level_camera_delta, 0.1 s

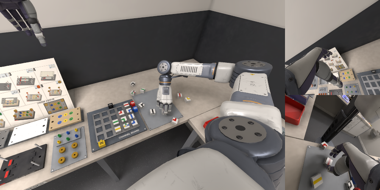R 129 521 407, 0 100 0, -4 0 -100, 35, tips 15 23 124, 24 72 125, 6 73 125, -10 40 66, -21 39 60. L -325 136 394, 0 100 0, 61 0 -79, 96, tips 15 12 123, 21 -106 124, 4 -106 125, -13 -107 122, -28 -104 102. Base. Camera 1430, 0 71 70, 100 0 0

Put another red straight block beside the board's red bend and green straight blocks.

R498516499500500500491t500504500i500495500m500495500r499500500l500501499 L500500500 B500500500
